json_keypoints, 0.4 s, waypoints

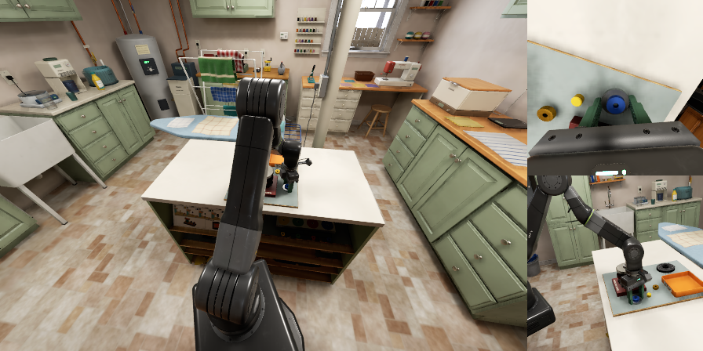R 456 -363 27, 0 0 -100, -100 9 0, 48. Camera -90 -31 669, 70 -26 -67, -35 -94 0
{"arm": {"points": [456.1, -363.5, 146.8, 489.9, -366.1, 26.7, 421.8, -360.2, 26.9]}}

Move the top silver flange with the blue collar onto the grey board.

{"arm": {"points": [455.5, -362.8, 144.9, 499.1, -366.4, 25.1, 413.1, -358.9, 24.7]}}
